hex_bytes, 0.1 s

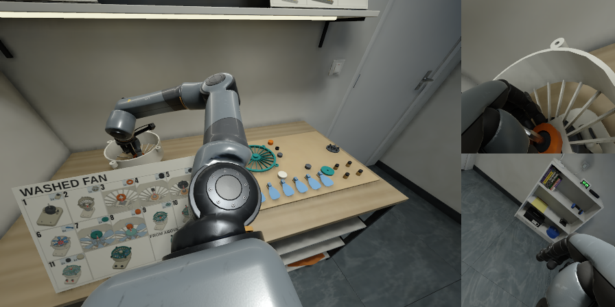R 438 286 -252, -1 100 0, 97 1 25, 96, tips 17 -13 122, 29 106 123, 6 107 125, -18 107 121. L -412 439 525, 1 100 1, 71 0 -71, 42, tips 17 -17 124, 26 -75 125, 6 -75 125, -13 -40 66. Base. Head 76 40. Camera 552, 0 64 77, 100 0 0

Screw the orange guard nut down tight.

800800800800800800000800800800800800800800800800800800800800800800801805A649508008008007FF818800800800800800800800800800800800800
